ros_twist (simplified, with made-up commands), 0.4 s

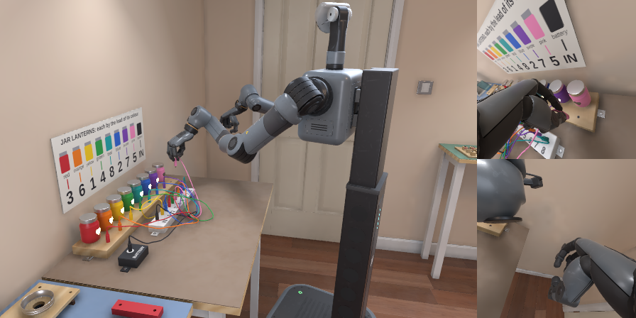R 564 -106 225, 0 0 -100, 100 -5 0, 8, tips 17 29 108, 25 63 109, 6 44 75, -13 40 67. L 674 156 145, 9 -5 -99, -43 -90 1, 0, tips 24 -40 123, 25 -59 123, 6 -35 75, -12 -33 68. Base. Camera -283 1255 617, 48 -82 -31, -86 -50 1

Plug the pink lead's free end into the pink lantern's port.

right_twist: {linear: {x: 0.000, y: 0.000, z: 0.000}, angular: {x: 0.00, y: 0.00, z: 0.00}}
right_gripper: {position: 0.008}
right_thumb: {thumb_x: 0.000, thumb_y: 0.000, thumb_z: 0.000}
right_index: {index_x: 0.000, index_y: 0.000, index_z: 0.000}
right_middle: {middle_x: 0.000, middle_y: 0.000, middle_z: 0.000}
right_ring: {ring_x: 0.000, ring_y: 0.000, ring_z: 0.000}
left_twist: {linear: {x: 0.051, y: 0.014, z: -0.069}, angular: {x: 0.20, y: 0.17, z: 0.34}}
left_gripper: {position: 0.000}
left_thumb: {thumb_x: 0.000, thumb_y: 0.000, thumb_z: 0.000}
left_index: {index_x: 0.000, index_y: 0.000, index_z: 0.000}
left_middle: {middle_x: 0.000, middle_y: 0.000, middle_z: 0.000}
left_ring: {ring_x: 0.000, ring_y: 0.000, ring_z: 0.000}
cmd_vel: {linear: {x: 0.000, y: 0.000}, angular: {z: 0.000}}
